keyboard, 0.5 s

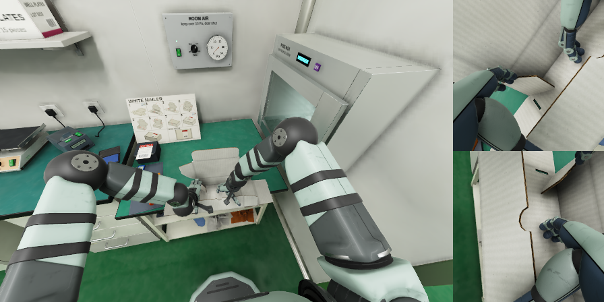R 11 679 346, 24 95 -21, -69 32 64, 81, tips 13 -31 89, 18 110 89, 3 107 92, -11 111 87. L -129 646 335, 0 100 10, 1 10 -100, 81, tips 13 31 89, 16 -109 90, 7 -111 90, -10 -111 88. Base. Camera 1492, 0 71 70, 100 0 0

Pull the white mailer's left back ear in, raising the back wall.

R> a1 r17 w2 k2 l2 middle 0 3 -1 L> f4 s3 i2 index 2 -1 0 middle -1 1 0
